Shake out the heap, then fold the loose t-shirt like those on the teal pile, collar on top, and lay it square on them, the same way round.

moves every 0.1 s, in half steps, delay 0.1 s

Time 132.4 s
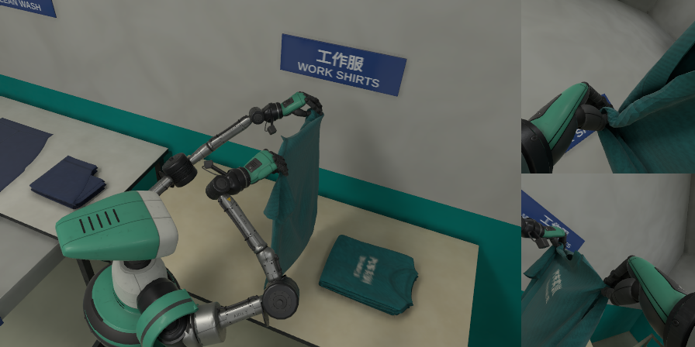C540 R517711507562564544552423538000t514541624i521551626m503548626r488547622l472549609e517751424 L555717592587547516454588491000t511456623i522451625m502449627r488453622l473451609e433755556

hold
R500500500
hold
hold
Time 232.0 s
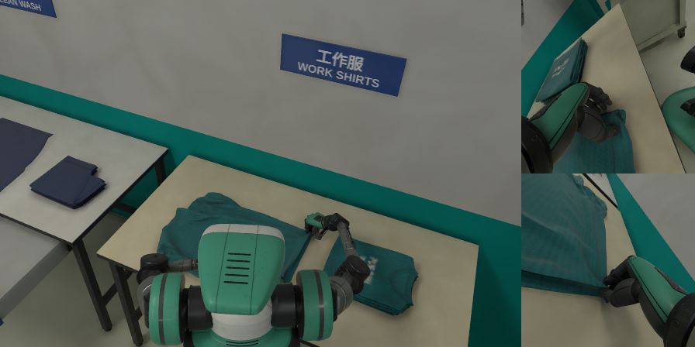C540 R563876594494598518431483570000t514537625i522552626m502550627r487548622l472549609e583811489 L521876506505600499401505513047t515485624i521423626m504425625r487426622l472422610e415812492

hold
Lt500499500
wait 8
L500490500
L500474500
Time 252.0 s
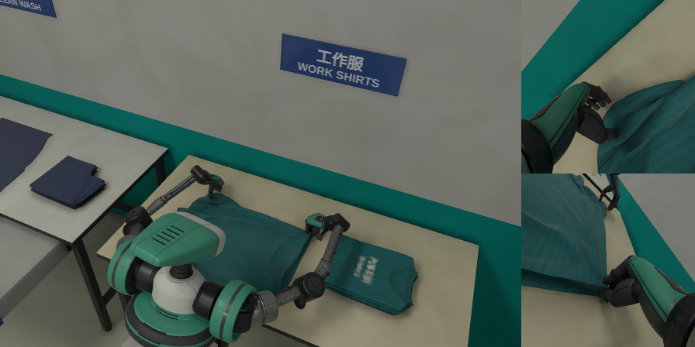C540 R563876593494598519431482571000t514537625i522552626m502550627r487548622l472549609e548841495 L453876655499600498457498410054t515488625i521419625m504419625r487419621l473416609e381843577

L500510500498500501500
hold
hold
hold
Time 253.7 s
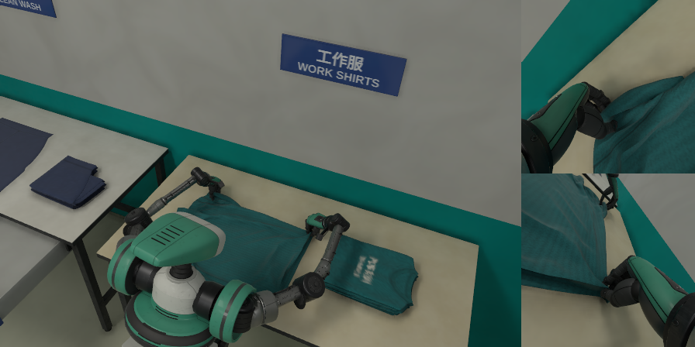C540 R563876593494598519431482571000t514537625i522552626m502550627r487548622l472549609e548841495 L453878654499600497457497410022t515472624i521437625m504434625r487435621l473432609e381844577

Lt500497500i500505500m500504500r500504500l500505500
Lt500495500i500505500m500504500r500505500l500505500
Lt500495500i500505500m500504500r500505500l500505500
Lt500495500i500506500m500504500r500505500l500505500
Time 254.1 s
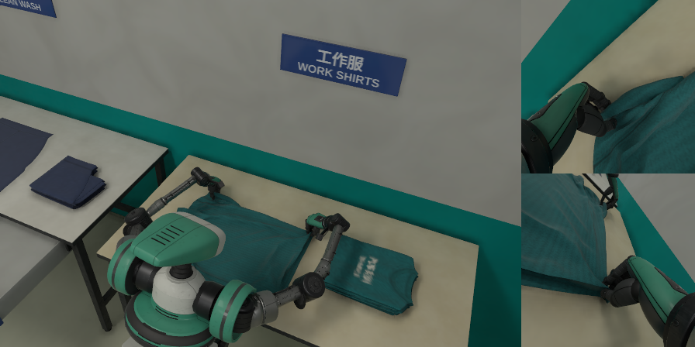C540 R563876593494598519431482571000t514537625i522552626m502550627r487548622l472549609e548841495 L453878654499600497457497410012t515468625i521442626m504439625r487441621l473438609e381844577

Lt500494500i500506500m500505500r500505500l500505500
Lt500494499i500506499m500505500r500505500l500505500
Lt500493499i500507498m500505500r500505500l500505500
Lt500493499m500505500r500505500l500506500
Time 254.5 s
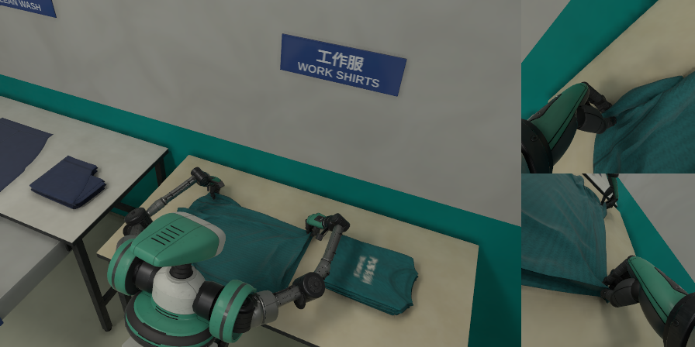C540 R563876593494598519431482571000t514537625i522552626m502550627r487548622l472549609e548841495 L453878654499600497457497410004t515464625i521447626m504445625r487447622l472445609e381844577

Lt500498499m500505500r500505500l500506500
Li500502500m500506500
Lt500495499m500504500
Lt501479493i499509496m500504497
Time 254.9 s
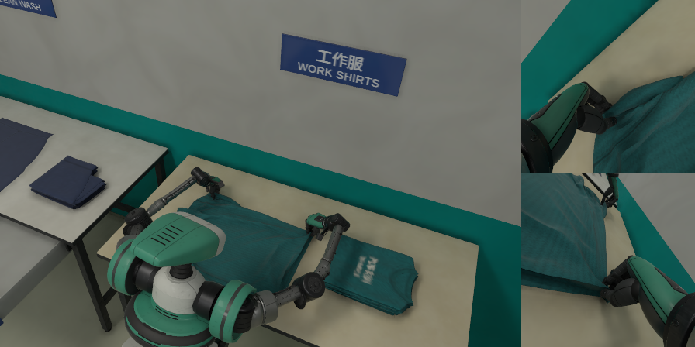C540 R563876593494598519431482571000t514537625i522552626m502550627r487548622l472549609e548841495 L453878654499600497457497410002t515466625i521448626m504450626r487453622l472451610e381844577

Lt504464484i498518491m501507494
Lt506454474i497525487m501511492
hold
hold
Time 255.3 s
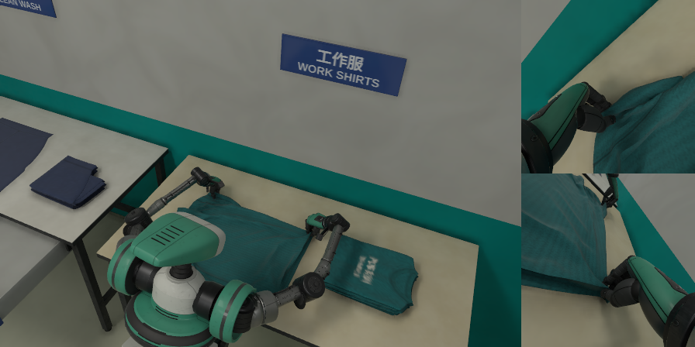C540 R563876593494598519431482571000t514537625i522552626m502550627r487548622l472549609e548841495 L453878654499600497457497410000t515462625i521447626m503449625r487453622l472451609e381844577

Lm503511494
Lt506457474i497528486m503512494
hold
hold
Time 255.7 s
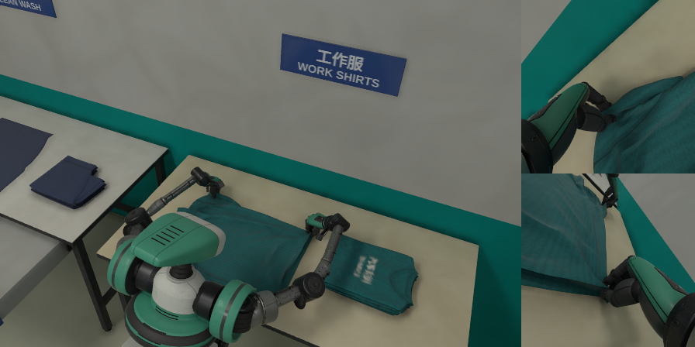C540 R563876593494598519431482571000t514537625i522552626m502550627r487548622l472549609e548841495 L453878654499600497457497410000t516461625i522446627m507449625r487453622l472451609e381844577

hold
Lt505456474
hold
hold
hold
L500500500
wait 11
L504490505502500499500
L505480511504500499500
L506474515504500499500
L506476515504500499500
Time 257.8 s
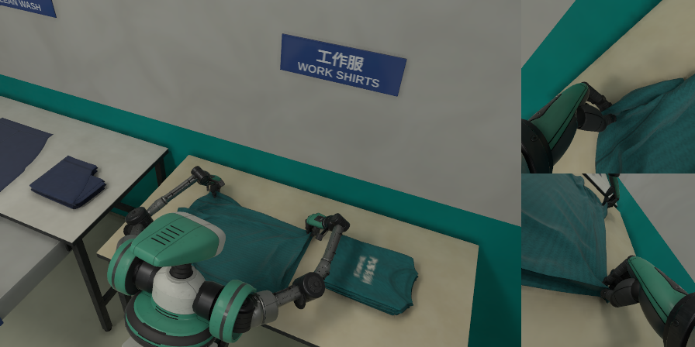C540 R563876593494598519431482571000t514537625i522552626m502550627r487548622l472549609e548841495 L453876656499600498457498410000t517461625i522446627m507449626r487453622l472451609e382843577

L509482518506500498500
L510488522509500495500
L509494525509500495500
L509496525509500495500
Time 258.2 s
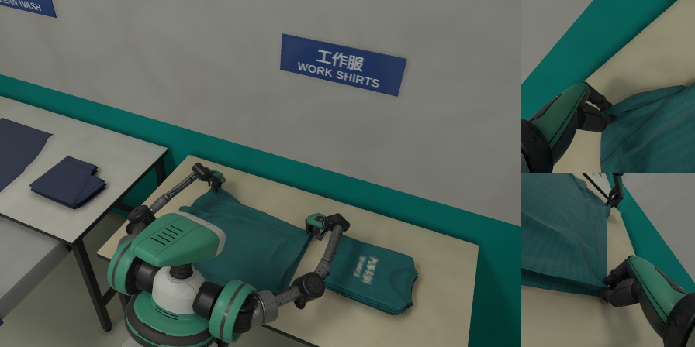C540 R563876593494598519431482571000t514537625i522552626m502550627r487548622l472549609e548841495 L455873660501600503457503410000t517461625i522446627m507449626r487453622l472451609e385841578

L509496525509500495500
L508496523509500495500
L506496515
hold
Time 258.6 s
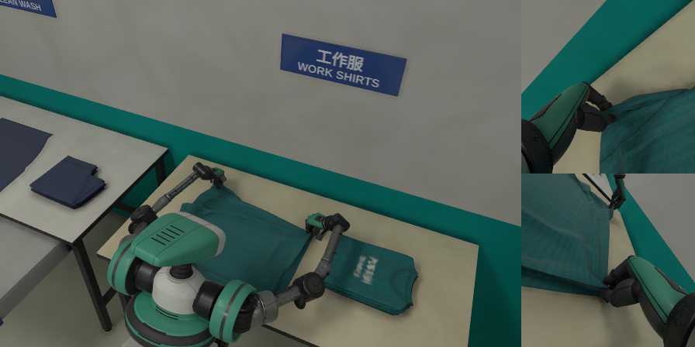C540 R563876593494598519431482571000t514537625i522552626m502550627r487548622l472549609e548841495 L457872665504600509457510410000t517461625i522446627m507449626r487453622l472451609e387841578

hold
hold
hold
R496486493501500498500 L492478488504500499500
R489472484505500495500 L487458477506500498500
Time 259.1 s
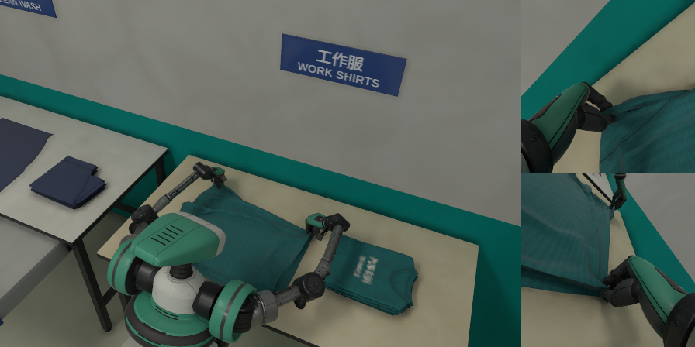C540 R563876593494598519431482571000t514537625i522552626m502550627r487548622l472549609e548841495 L458872666505599509457511410000t517461625i522446627m507449626r487453622l472451609e388841578

R488466478505502495500 L483446469506500498500
R487466477505502495500 L483448467503500497500
R488468480505500495500 L483450469503500497500e460488497
R488468480505500495500 L483450469505500496500
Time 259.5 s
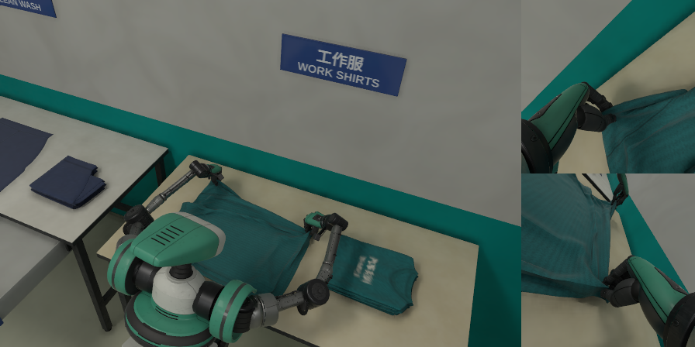C540 R561870589498598522431483571000t514537625i522552626m502550627r487548622l472549609e552841488 L455862660506599514457515411000t517461625i522446627m507449626r487453622l472451609e380841577

R486470479505500495500 L480450464506500498500
R485470477504502493500 L476452459506500498500
R485470475504502493500 L476452457505500496500
R485470475504502493500 L476452457505500496500
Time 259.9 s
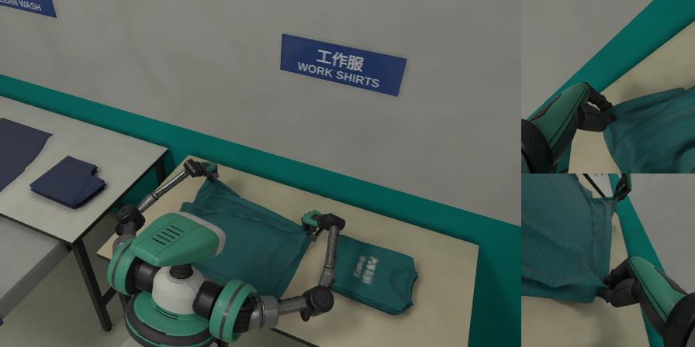C540 R559863585503597526431483570000t514537625i522552626m502550627r487548622l472549609e555841481 L451852653508598518458520412000t517461625i522446627m507449626r487453622l472451609e371839576

R485472475504500493500 L478452456505500496500
R485470475506500492500 L478452456503500497500
R485470475506502492500 L476452459503500497500
R483470476504502493500 L476452459506500498500
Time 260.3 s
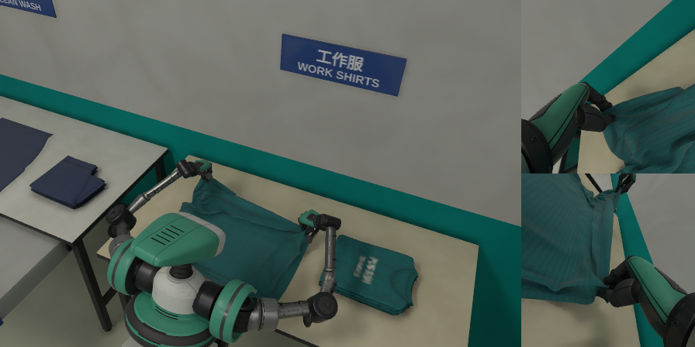C540 R556857580509595529431485570000t514537625i522552626m502550627r487548622l472549609e558840473 L446842644511597523459525412000t517461625i522446627m507449626r487453622l472451609e363837574

R483474476504500491500e508484469 L476454457506500498500
R482476474506500490500 L475456455505502496500
R482476474506502490500 L475456453503502497500
R482476474506502490500 L473456454504500499500
